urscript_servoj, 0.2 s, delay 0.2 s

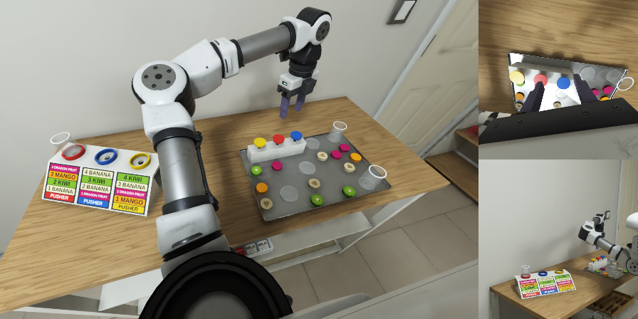R joints -10 111 85 84 70 97 83, 695 -312 158, 0 1 -100, 36 -93 0, 57. Torso joints 567. Base. Head -15 49. Camera 245 -20 506, 63 -17 -75, -26 -97 0
servoj([-0.1750, 1.9309, 1.4858, 1.4673, 1.2244, 1.6919, 1.4443])
rq_move(122)
set_torso([0.567])
set_base([0.000, 0.000, 0.0000])
set_head([-0.2653, 0.8528])

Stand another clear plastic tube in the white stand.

servoj([0.1126, 1.8917, 1.5677, 1.2313, 1.2770, 1.6728, 1.4121])
